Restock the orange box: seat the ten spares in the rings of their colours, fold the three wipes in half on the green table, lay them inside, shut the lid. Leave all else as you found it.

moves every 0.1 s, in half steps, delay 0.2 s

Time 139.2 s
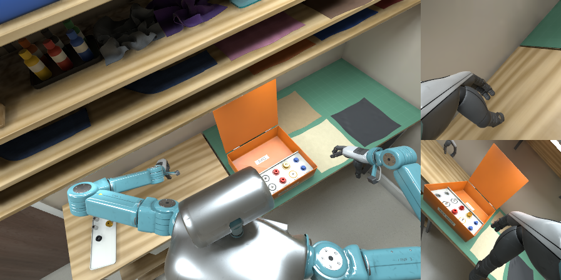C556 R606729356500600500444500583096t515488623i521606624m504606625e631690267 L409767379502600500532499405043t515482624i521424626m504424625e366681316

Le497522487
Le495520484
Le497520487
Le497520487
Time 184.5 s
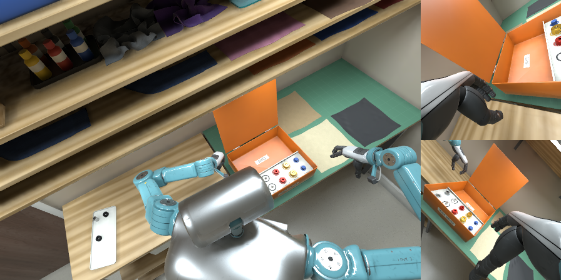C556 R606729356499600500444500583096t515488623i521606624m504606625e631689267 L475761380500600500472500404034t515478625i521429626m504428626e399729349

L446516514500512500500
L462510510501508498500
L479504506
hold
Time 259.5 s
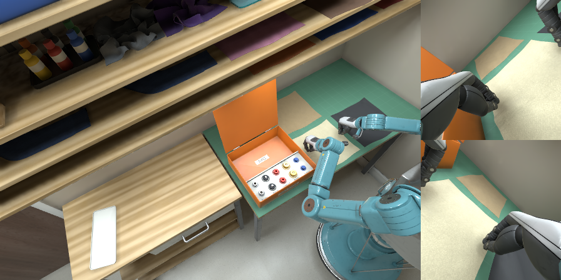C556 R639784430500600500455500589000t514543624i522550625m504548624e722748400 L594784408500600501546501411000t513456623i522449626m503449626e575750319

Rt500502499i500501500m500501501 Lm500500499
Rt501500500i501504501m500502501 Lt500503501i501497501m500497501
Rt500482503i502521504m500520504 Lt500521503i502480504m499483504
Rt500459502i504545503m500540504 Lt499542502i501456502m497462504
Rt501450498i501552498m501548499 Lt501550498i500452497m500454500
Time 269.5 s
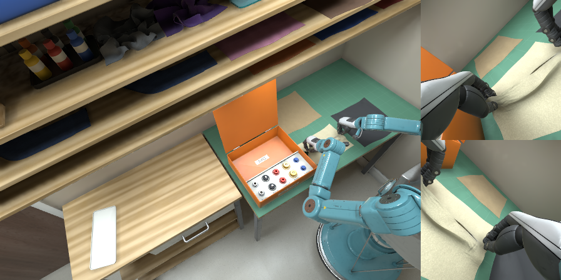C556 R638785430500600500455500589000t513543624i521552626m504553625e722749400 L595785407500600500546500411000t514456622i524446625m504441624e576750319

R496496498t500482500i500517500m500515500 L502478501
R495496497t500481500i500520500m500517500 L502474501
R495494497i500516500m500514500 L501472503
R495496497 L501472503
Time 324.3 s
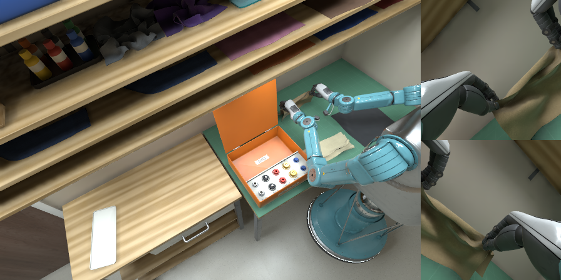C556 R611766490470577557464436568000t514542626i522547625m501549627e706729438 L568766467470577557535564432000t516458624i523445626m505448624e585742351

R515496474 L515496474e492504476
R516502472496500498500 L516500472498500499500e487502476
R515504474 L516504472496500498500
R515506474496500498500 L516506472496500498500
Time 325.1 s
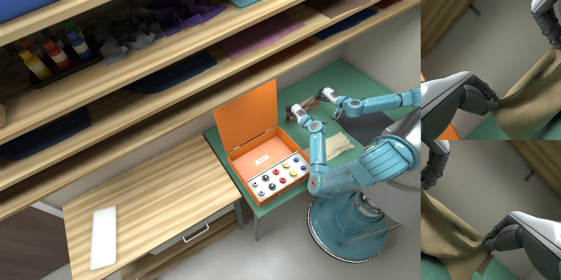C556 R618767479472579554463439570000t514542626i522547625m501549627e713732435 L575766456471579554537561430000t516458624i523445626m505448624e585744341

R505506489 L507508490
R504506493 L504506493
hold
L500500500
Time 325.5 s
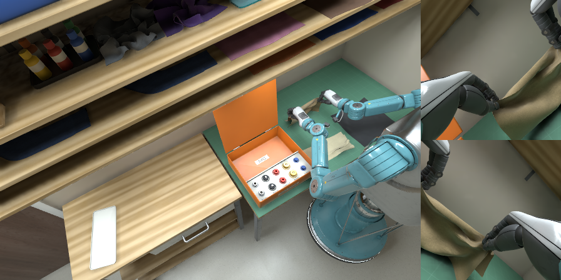C556 R619768476472580554463440571000t514542626i522547625m501549627e714733434 L576768454472580553537560429000t516458624i523445626m505448624e586745339

hold
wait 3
R505492504 L503492504
R506486510502500501500 L505484509502500501500
R508478520504500502500 L503476517506500501500
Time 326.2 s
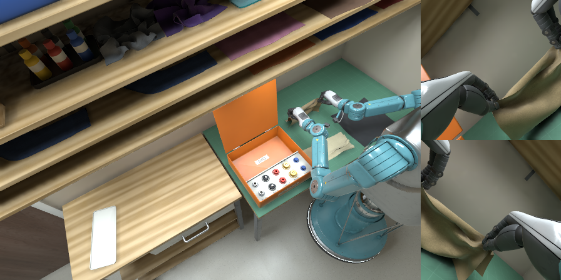C556 R619768476472580554463440571000t514542626i522547625m501549627e715733434 L576768454472580553537560429000t516458624i523445626m505448624e586745339

R507474526505500503500 L500474522508500502500
R499472529507500504500 L494474526507500504500
R489476530509500504500e493488514 L488476530507500504500
R482480531509500504500e486490515 L482482531509500504500e491492527
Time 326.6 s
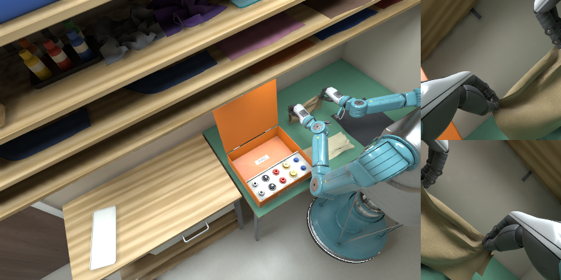C556 R620764480471578555464438569000t514542626i522547625m501549627e716731436 L577764457471578556536563431000t516458624i523445626m505448624e586745341

R481486533509500504500 L481488533509500504500e481490529
R481492535509500504500 L481494533507500504500e479486530
R482498536506500505500 L482496536507500504500e487486531
R486500538506500505500 L484500537507500504500e500490531
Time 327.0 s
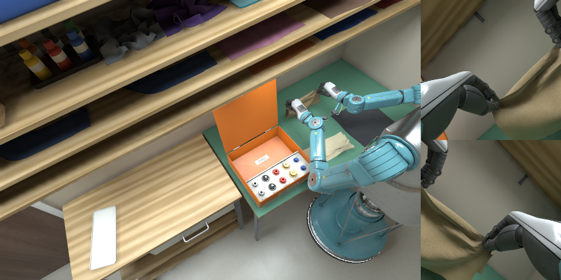C556 R617759487469573561466432565000t514542626i522547625m501549627e712729439 L573760465468573561534568436000t516458624i523445626m505448624e583742348

R490502539507500504500 L489502537507500504500
R493502537505500503500 L490502533505500503500
R496502531504500502500 L492502530505500503500
R498502521504500502500 L496504522
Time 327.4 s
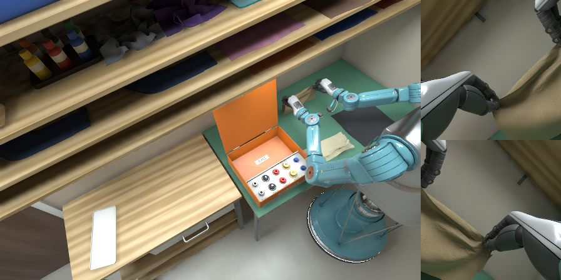C556 R614759496467569564468428561000t514542626i522547625m501549627e709728440 L570759473467569564533572439000t516458624i523445626m505448624e584741355

R499502515 L497502514
R500502509 L498502508
hold
L500500500
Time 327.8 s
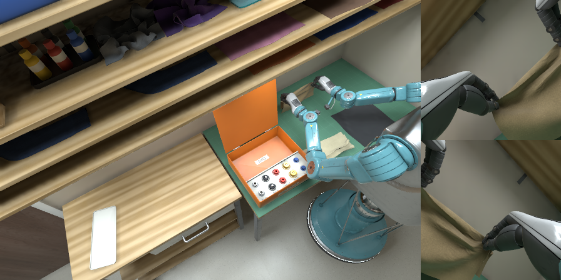C556 R614760500466567566469426560000t514542626i522547625m501549627e708728440 L569760477466568565532574440000t516458624i523445626m505448624e585740358

hold
hold
hold
hold
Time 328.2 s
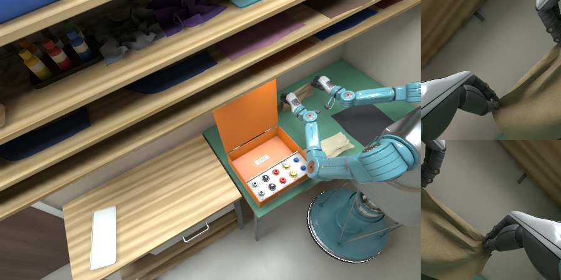C556 R614760500466567565469426560000t514542626i522547625m501549627e707728440 L569760477466568565532574440000t516458624i523445626m505448624e585740358

hold
hold
hold
hold
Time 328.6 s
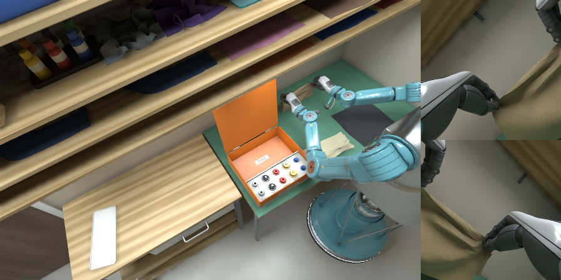C556 R614760500466567565469426560000t514542626i522547625m501549627e707728440 L569760477466568565532574440000t516458624i523445626m505448624e585740358

R500508500 L500506500502500501500
R500514500 L500514500
R501524498502498501500 L501524498
R503528495 L500528496499502502500
R505530489 L503530490
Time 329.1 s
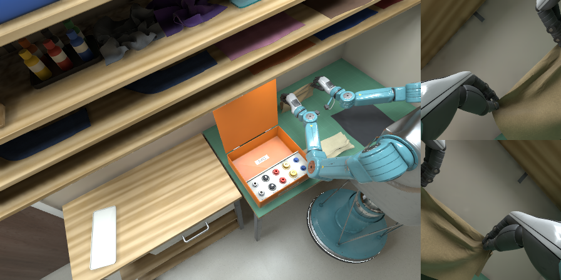C556 R613762500466567566469426560000t514543626i522547625m501549627e707728439 L569762477466567566532574441000t516458624i523445626m505448624e586740359

R507526486 L507528486
R511522481498500499500 L512522479
R514516476 L515514474498500499500
R515510474498500499500e517504497 L515510474
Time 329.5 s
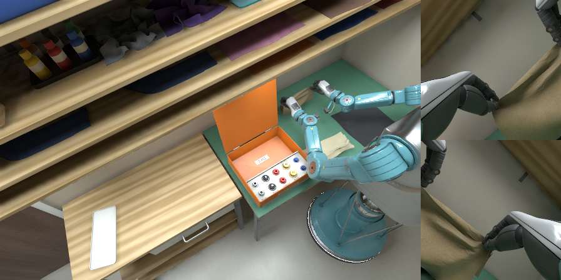C556 R615768498465567566469426559000t514543626i522547625m501549627e707731437 L570768475466567566531574440000t516458624i523445626m505448624e587741356

R516512472 L515512474498500499500
R515512474496500498500 L515512474496500498500
R515514474494500495500 L515512474495500497500
R517512475494500495500 L515512474493500496500
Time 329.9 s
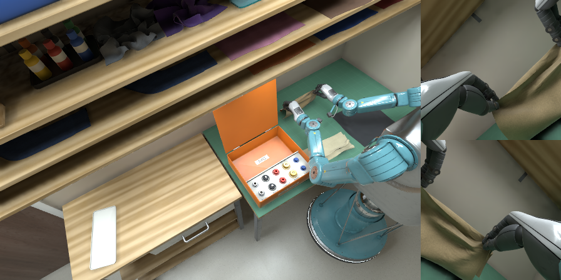C556 R617770493465568565468426560000t514543626i522547625m501549627e710731436 L573770470466568565531573440000t516458624i523445626m505448624e588743352

R515512474493500496500 L512512475493500496500
R513510478495500497500 L511512477495500497500
R511508483495500497500 L510510480495500497500
R509508487 L509508487
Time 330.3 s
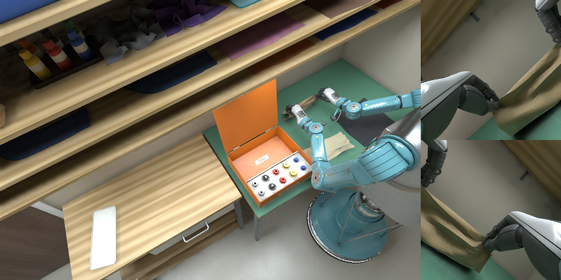C556 R621773487467572562466430563000t514543626i522547625m501549627e714733434 L576773464468572562533570436000t516458624i523445626m505448624e589744347

R505504489496502498500 L506504492496500498500
L503502495
hold
hold
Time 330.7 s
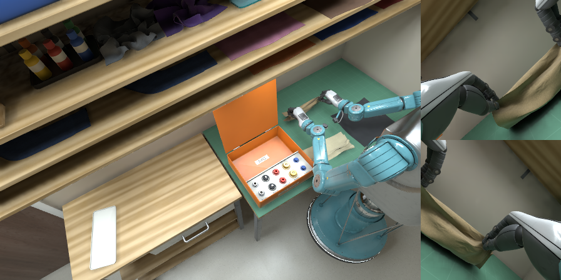C556 R623774484469574559465433566000t514543626i522547625m501549627e716733433 L578774461469574560534567434000t516458624i523445626m505448624e590745344

L500500500
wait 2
R502504496 L502502496
R505508494 L504506493500498500500
R508512488 L506514487
R511516483 L511518483e501502489
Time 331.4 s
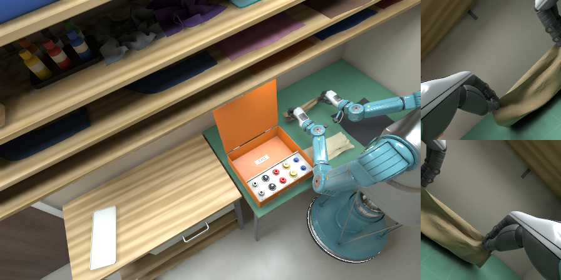C556 R623775483469574559465433566000t514543626i522547625m501549627e716734433 L578775460469574560534567434000t516458624i523445626m505448624e590745344

R512520479498498499500 L512520479498500499500
R512522479 L512522479
R512524479496500498500e506502496 L512524479496500498500
R511524481 L512522479496500498500
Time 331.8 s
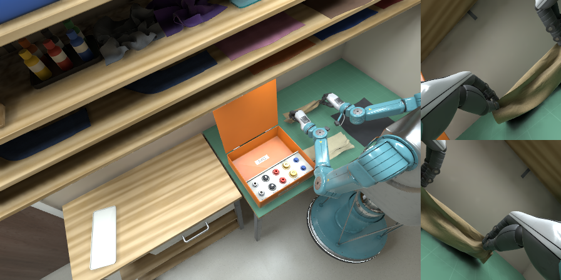C556 R625779480469575559465434566000t514543626i522547625m501549627e718735431 L581778457469575559535567434000t516458624i523445626m505448624e591746341

R511522483496500498500 L510522480495500497500
R511522481495500497500 L510522480495500497500
R512520479493500496500 L511522481495498497500
R512520479495500497500 L512522479495498497500
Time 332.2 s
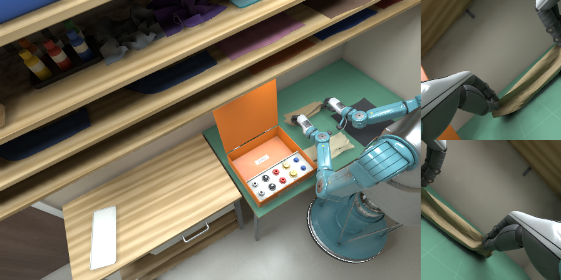C556 R627783476469576557464435567000t514543626i522547625m501549627e719735430 L583783453470577557535564432000t516458624i523445626m505448624e592746338

R512520479495500497500 L513520478495500497500
R513518478495500497500 L511516477495500497500
R513512478495500497500 L511514477495500497500
R511508478495500497500 L511512478495500497500
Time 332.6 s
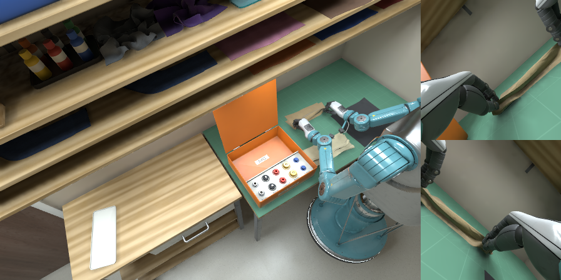C556 R630787472471579554463439570000t514543626i522547625m501549627e721737428 L585787448471579554537561430000t516458624i523445626m505448624e593747336

R508504484 L510504485
R508502488 L507502486498500499500
R506500492 L504500491498500499500
R502500496498500499500
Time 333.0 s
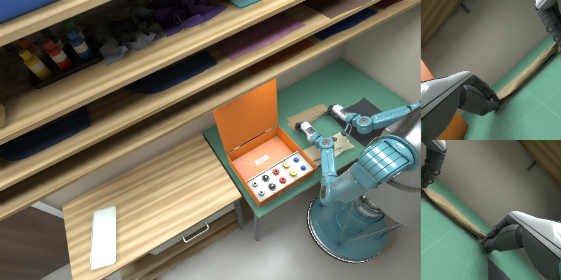C556 R632789467472581551462442572000t514543625i522548625m501550627e724737426 L588789444473581551538558428000t516458624i523445626m505448624e594747331

hold
hold
hold
R502496501
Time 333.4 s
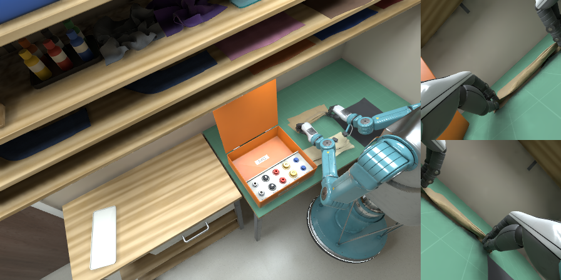C556 R633789466472582550462443572000t514543625i522548625m501550627e724737426 L589789443473582551538558428000t516458624i523445626m505448624e594747331

R502494501t503521492i497489495m503493496
R504492502t501503497i499503499m502505498
R507490504t501486499i501516501m502512498
R513492506t502487499i502519500m501515499
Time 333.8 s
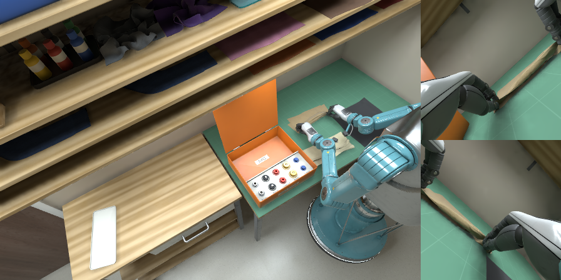C556 R633788466472582550462443572000t514542625i519550625m503552627e724737426 L589789443473582551538558428000t516458624i523445626m505448624e594747331

R513494506t501481499i501520500m501518499
R513496504t500489500m501512500
R513498504i500503500m500504500
R514498503e510492507
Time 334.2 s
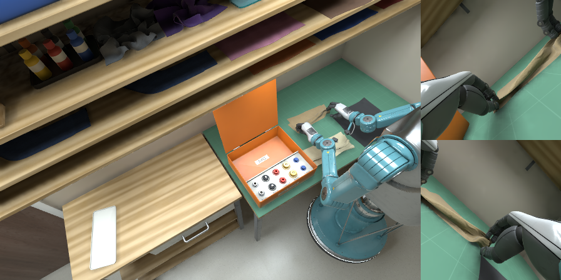C556 R636787467473582550462443572031t515525624i522571625m504571625e727736427 L588789443473582551538558428000t516458624i523445626m505448624e594747331

R514496503
R514494503m500499500
R513492502
R513492502
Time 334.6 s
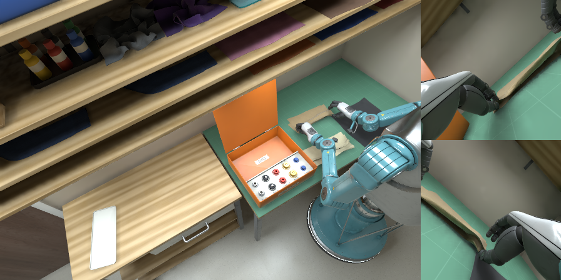C556 R639786468472582550462443572032t515523624i522570625m504570625e730734428 L588789443473582551538558428000t516458624i523445626m505448624e594747331

R511490501t500501500
R512490499
R510488498
R510488498
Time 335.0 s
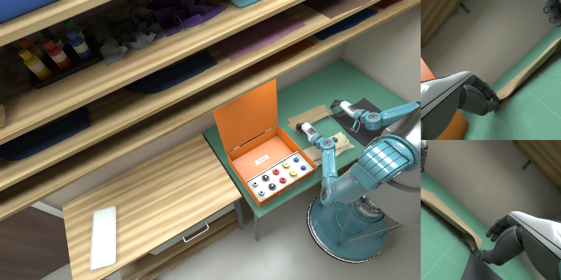C556 R641784468472582550462443572032t515524624i522570625m504570625e733733429 L588789443473582551538558428000t516458624i523445626m505448624e594747331

R508488497
R508490497
R508492497
R505494498
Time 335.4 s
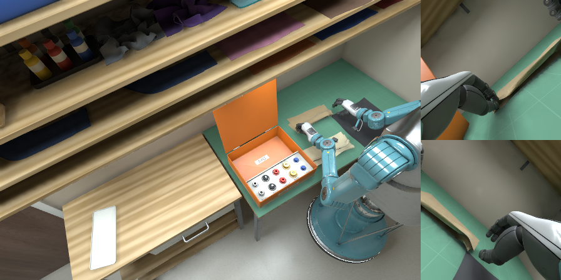C556 R643781468472582550462443572031t515524624i522570625m504570625e735732429 L588789443473582551538558428000t516458624i523445626m505448624e594747331

R503496499
R501496498
hold
hold
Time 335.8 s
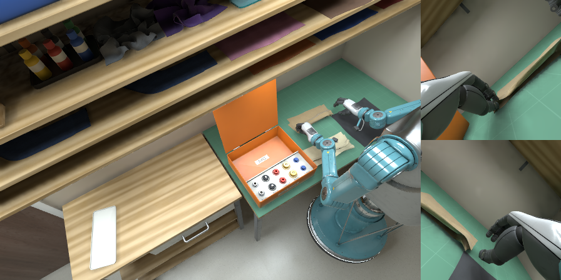C556 R644780467473582550462443572031t515524624i522570625m504570625e736732429 L588789443473582551538558428000t516458624i523445626m505448624e594747331

hold
L500498500t501480491i497514494m500503498
L500494500t500495497i498502498m499494500
L500494500t499512499i499490499m499485501
L501494498t500519501i499485500m500484502
L501494498t500520501i499485500m500487501
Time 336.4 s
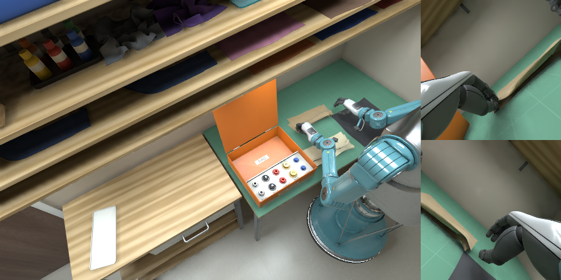C556 R644780467473582550462443572031t515524624i522570625m504570625e736732429 L589789443473582551538558428000t515458624i522445626m505447624e594747331

L500494500t500511500i500492500m500494500
L500496500t500504500i500498500m500498500
hold
hold
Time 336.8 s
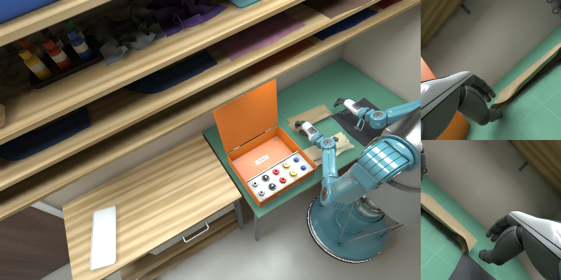C556 R644780467473582550462443572031t515524624i522570625m504570625e736732429 L589787443473582551538557428031t515476624i521430625m504430625e594747331

R499494502496500498500 L505496494
R499484502492502494500 L512490486
R498474504485502490500 L517478484495500497500
R496468503479500488500 L515466487488500492500t500499500e489500495
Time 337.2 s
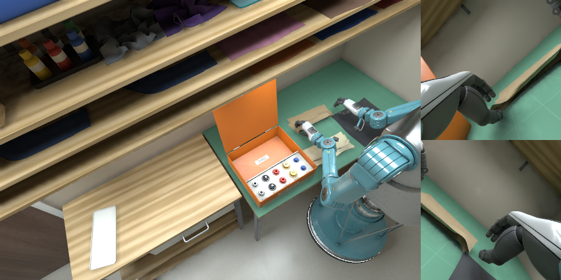C556 R644779467473583549461444573031t515524624i522570625m504570625e736731430 L589787442473582551538557428032t515477624i521430625m504430625e595747329

R496466505478500487500 L513456497479500488500
R494468504475500488500e490476535 L509450504474500485500
R493468505475500488500 L509448509471500486500
R493468505476500486500 L511450510469502485500
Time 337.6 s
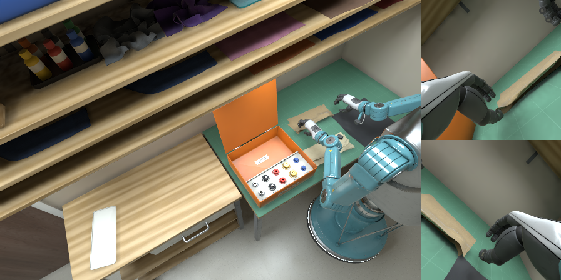C556 R643773467481591536458459581031t515524624i522570625m504570625e735727436 L592779440478588542542547422031t515476624i521430625m504430625e592747331

R493468505476500486500 L513452515470502483500e478488567
R493470505477500489500 L511454519472500484500e469480576
R493474505478500489500 L508460520475500488500e469476576
R493478505482500491500 L508466520478500489500e474476567
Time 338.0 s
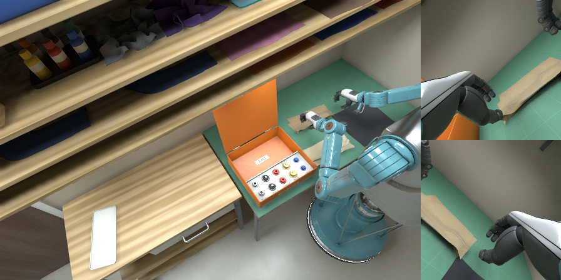C556 R642768468489597522455476586031t515524624i522570625m504570625e732724440 L595770441488596525545528415031t515476624i521430625m504430625e590746339

R494484504486500493500 L505474516482500491500e480478555
R496488503491500496500 L504482511487500494500e486482538
R497494501 L502490505e491490518
R500498500498500499500
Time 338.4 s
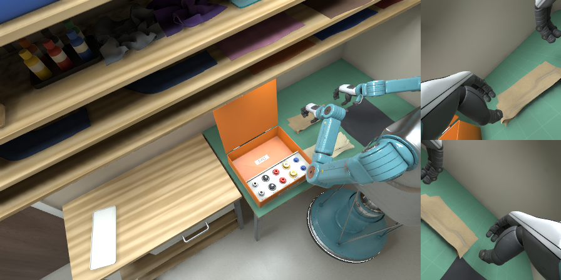C556 R641763468496600508454491588031t515524624i522570625m504570625e728720445 L597763444496600508546509412031t515476624i521430625m504430625e583740355

R500500500
hold
hold
R496506507500504500500i500499500 L494504508498502499500i500501500m500501500
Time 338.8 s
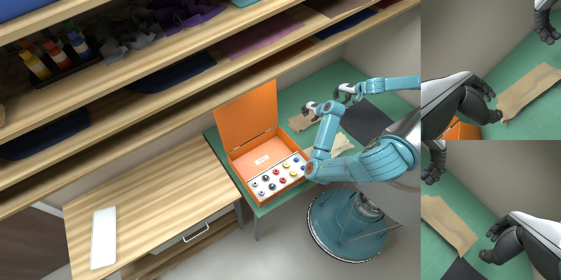C556 R641762468497600506454493588031t515524624i522570625m504570625e728720445 L597762445497600506546507412031t515476624i521430625m504430625e583740356

R492512516498510499500 L486510520496504498500e479488512
R487520527496518498500 L478518531496508498500e465478521
R484526532495522497500 L471524537496510498500e470478521
R483530534495524497500 L470528539495510496500
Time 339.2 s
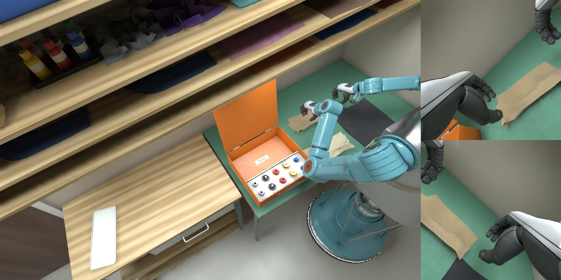C556 R640764471497600506458494590031t515524624i522570625m504570625e726720445 L595764447497600505545506411030t515476624i521431625m504431625e581739357

R484532532495524497500 L472530540495510496500
R483534530494522499500 L474532539495512497500
R484536528494520499500 L473536536496512498500
R485538526496518500500 L476538535495510497500
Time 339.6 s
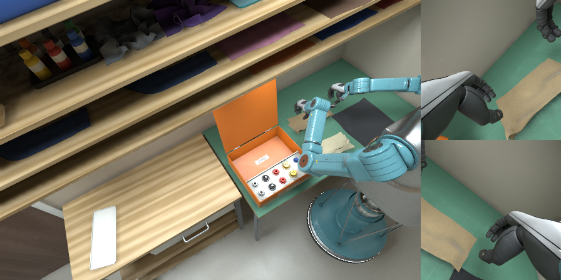C556 R636771478500600501476499597031t515524624i522569625m504570625e715723444 L588771456500600501537501407030t515476624i521431625m504431625e577734364

R486538524496516498500 L478540531495510497500
R489536522496514498500 L482538527496508498500
R491530518496510500500 L486534520496506498500
R494524513497508501500 L492526516496506498500
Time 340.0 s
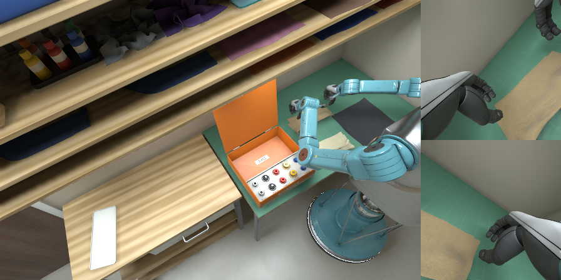C556 R633779483501600497488503599031t515524624i522569625m504570625e708725443 L584779463501600497530496405030t515476624i521431625m504431625e577730369

R496516507498506499500 L495518511
R498508504 L496510505
R499502502
hold
